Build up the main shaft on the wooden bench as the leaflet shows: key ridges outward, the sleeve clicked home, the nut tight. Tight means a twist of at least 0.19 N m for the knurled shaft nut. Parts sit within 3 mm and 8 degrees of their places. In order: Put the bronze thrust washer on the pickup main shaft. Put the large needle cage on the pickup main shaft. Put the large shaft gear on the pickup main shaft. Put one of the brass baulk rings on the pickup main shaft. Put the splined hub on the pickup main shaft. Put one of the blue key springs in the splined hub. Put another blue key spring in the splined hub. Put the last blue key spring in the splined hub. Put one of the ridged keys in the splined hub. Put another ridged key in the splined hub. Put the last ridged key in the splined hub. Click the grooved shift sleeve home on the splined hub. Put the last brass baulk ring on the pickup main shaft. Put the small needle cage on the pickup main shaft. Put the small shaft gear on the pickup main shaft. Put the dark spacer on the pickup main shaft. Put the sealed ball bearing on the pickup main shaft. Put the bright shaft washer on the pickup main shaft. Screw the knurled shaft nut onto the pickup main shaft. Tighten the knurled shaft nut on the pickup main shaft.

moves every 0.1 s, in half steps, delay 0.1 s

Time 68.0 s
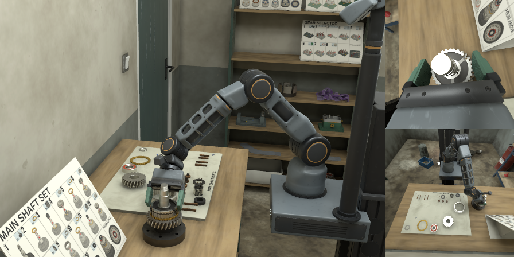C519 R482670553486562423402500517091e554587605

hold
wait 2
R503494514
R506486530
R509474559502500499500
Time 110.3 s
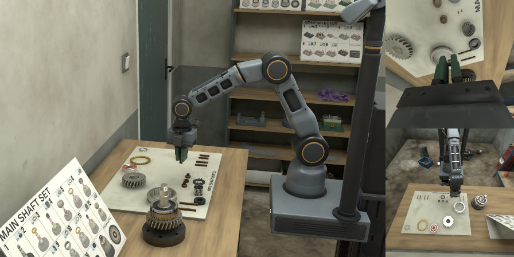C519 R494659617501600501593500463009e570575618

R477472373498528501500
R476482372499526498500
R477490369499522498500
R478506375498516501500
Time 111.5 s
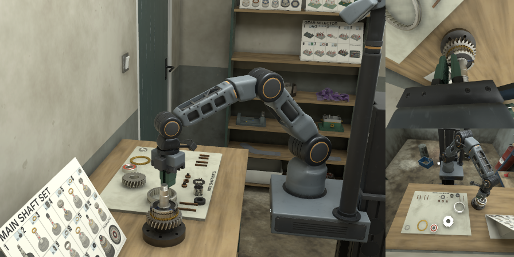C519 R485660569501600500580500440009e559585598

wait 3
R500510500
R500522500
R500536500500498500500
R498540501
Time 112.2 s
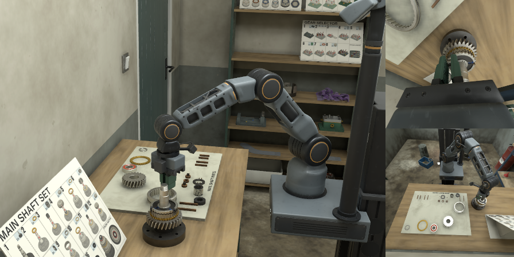C519 R485663569501600500580500440009e559585598

R500538500
R500528500
R500516496
R500508494500498500500
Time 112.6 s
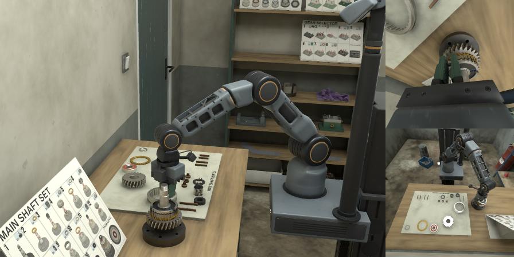C519 R485670569501600500581500441009e557587597

R501504493500492500500
R505502496500484500500
R503502497500472500500
R501502497502464499500
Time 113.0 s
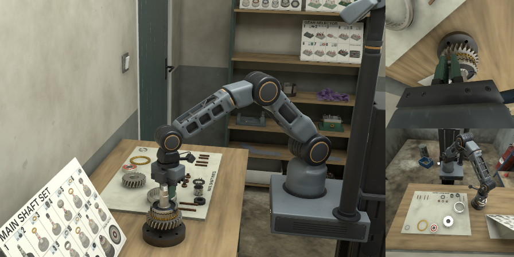C519 R485670568500600500585500447009e556587597

R499502498502460499500
R499502496500458500500
R496502495500460500500
R496502495502466499500
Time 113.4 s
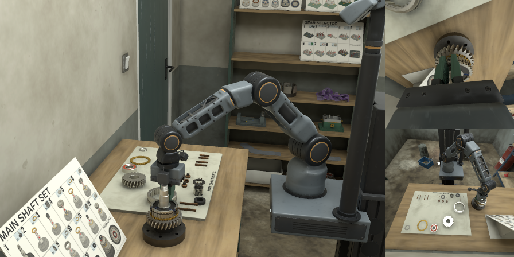C519 R485670567501600500597499474009e556588597

R497502497502480499500
hold
hold
R499502498503500501511
hold
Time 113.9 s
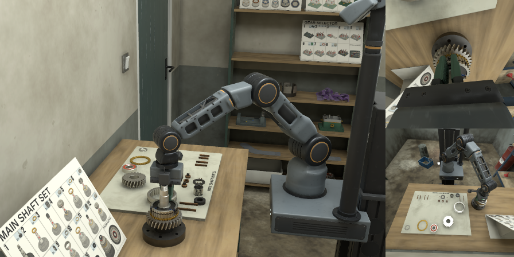C519 R484670567501600500599499486009e556588596

hold
hold
hold
hold
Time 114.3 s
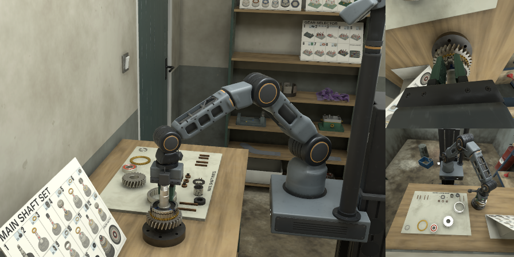C519 R484670566500600500599500486020e556588596

R500488500
R500472506
R504452531500500500500
R510446563
R517462595
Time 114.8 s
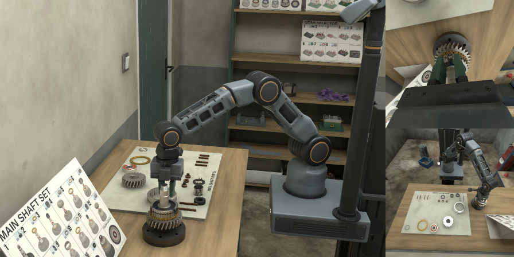C519 R484665568501600501599499486020e558586598

R522486618500502500510
R524508628
R524520628
R523528627500502500500
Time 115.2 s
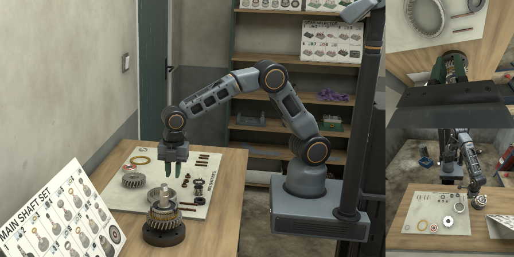C519 R489661591500600500599500485020e564579608

R522536625
R522544623
R522550618500502500500
R519558605
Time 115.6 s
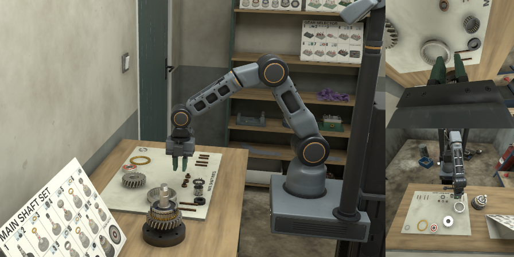C519 R494668617500600499599500485025e567576617

R515562586503502501500
R510552552
R505536524
R502520506
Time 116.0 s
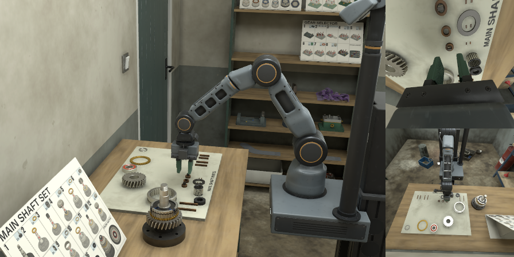C519 R497680634500600499599500483030e564579624

R499510503500500500500
hold
hold
hold
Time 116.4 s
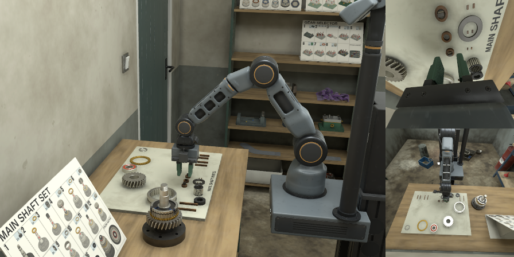C519 R497682635500600500599500483030e562580625

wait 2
R500508500500500500492
R500518500
R502532499
R500536500
R500530500
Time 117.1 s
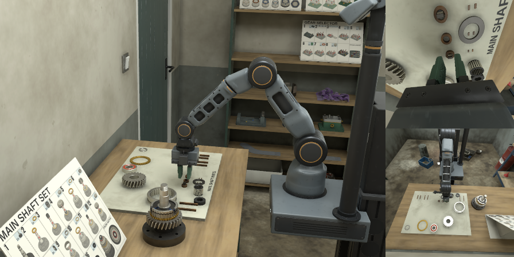C519 R498686635500600500599500483022e561581625

R498520501
R500510500
R500504500
hold
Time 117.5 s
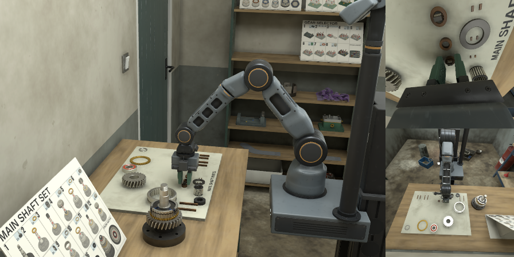C519 R498691635500600500599500483022e558583625

hold
R500500500
hold
hold
R500500500500500500478
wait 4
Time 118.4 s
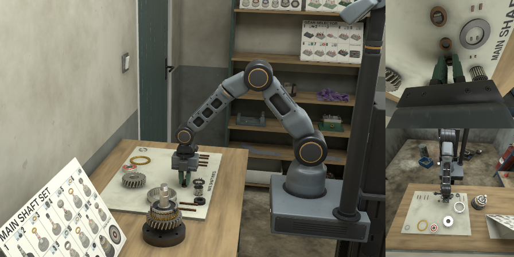C519 R498691635500600500599500483010e558583625

hold
R500492500
R500480500
R500456494500502500500
